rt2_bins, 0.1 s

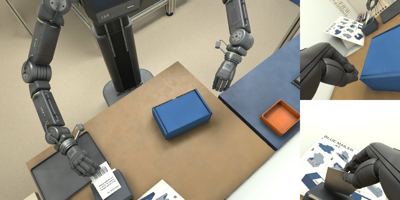R 641 -337 142, 73 42 -53, 58 3 82, 0, tips 13 35 103, 19 43 105, 3 46 104, -10 48 101, -23 44 91. L 568 211 155, 20 -31 -93, -50 78 -37, 0, tips 12 -34 105, 18 -41 105, 3 -41 105, -11 -42 102, -23 -44 92. Base. Camera 891 -197 938, -45 17 -88, 45 89 -6

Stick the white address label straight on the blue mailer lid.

0 124 143 136 128 128 128 255 128 128 128 128 128 128 128 128 128 128 128 128 128 128 128 128 128 128 128 128 128 255 127 128 128 128 128 128 128 128 128 128 128 128 128 128 128 128 128 128
